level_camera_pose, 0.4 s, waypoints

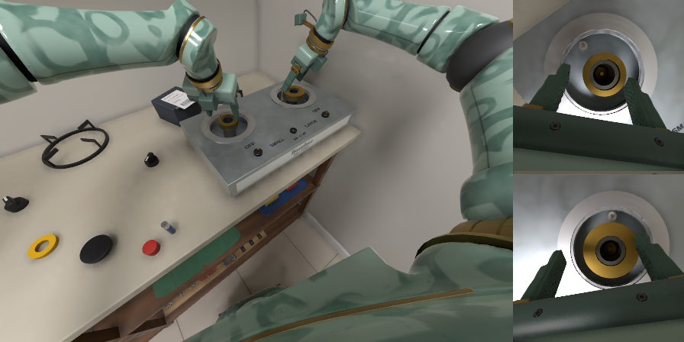R 121 279 579, -33 91 25, 62 1 78, 84. L -95 284 416, 6 92 39, 99 0 -16, 66. Base. Camera 407, 0 80 60, 100 0 0
R530570395467591525562501578084 L476571354506592539599500484066 B500500500

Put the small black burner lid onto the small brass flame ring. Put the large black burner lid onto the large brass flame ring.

R513564380468591525562500579078 L457567341513592537594500467066
